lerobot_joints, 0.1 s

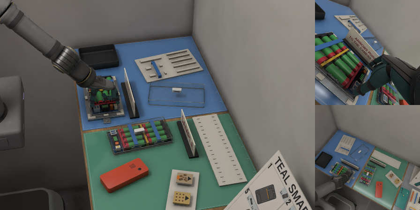R joints -12 3 -27 133 48 14 -58, 439 -57 45, -2 1 -100, 100 1 -2, 47, tips 13 -1 106, 13 79 106, 5 36 62. Torso joints 472. Base. Camera 351 -1220 1043, 16 74 -66, 98 -21 1
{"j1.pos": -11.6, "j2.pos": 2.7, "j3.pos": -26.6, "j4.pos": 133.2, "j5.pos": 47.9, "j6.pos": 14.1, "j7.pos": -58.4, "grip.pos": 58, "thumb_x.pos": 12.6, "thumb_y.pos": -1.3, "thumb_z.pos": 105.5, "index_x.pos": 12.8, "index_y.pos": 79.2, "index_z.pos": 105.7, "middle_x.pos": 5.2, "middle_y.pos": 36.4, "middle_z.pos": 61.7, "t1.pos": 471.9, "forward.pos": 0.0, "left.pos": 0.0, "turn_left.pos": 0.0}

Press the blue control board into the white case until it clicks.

{"j1.pos": -12.7, "j2.pos": 2.7, "j3.pos": -27.4, "j4.pos": 132.4, "j5.pos": 40.5, "j6.pos": 14.7, "j7.pos": -51.2, "grip.pos": 45, "thumb_x.pos": 12.6, "thumb_y.pos": 6.0, "thumb_z.pos": 104.8, "index_x.pos": 12.8, "index_y.pos": 71.9, "index_z.pos": 105.4, "middle_x.pos": 5.2, "middle_y.pos": 36.4, "middle_z.pos": 62.2, "t1.pos": 471.9, "forward.pos": 0.0, "left.pos": 0.0, "turn_left.pos": 0.0}
